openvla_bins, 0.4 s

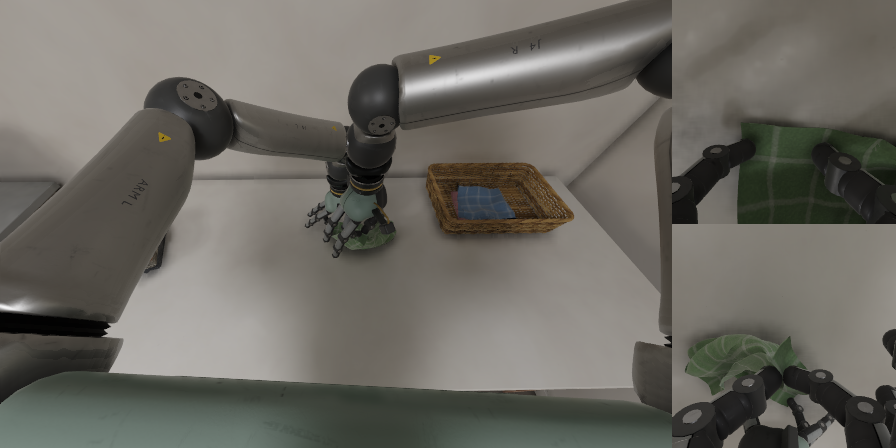R 58 17 543, 3 60 80, -89 38 -26, 0, tips 0 -11 143, 23 78 145, 0 7 144, -23 78 145. L 15 0 755, 1 62 78, 100 7 -7, 41, tips 0 30 145, 23 -102 129, 0 -29 146, -23 -102 129. Base. Camera 614, 0 -61 -79

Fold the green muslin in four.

128 128 128 128 128 128 0 128 128 128 128 128 128 128 128 128 128 128 128 129 128 128 128 128 128 24 128 120 126 128 134 133 128 141 125 128 134 133 128 128 128
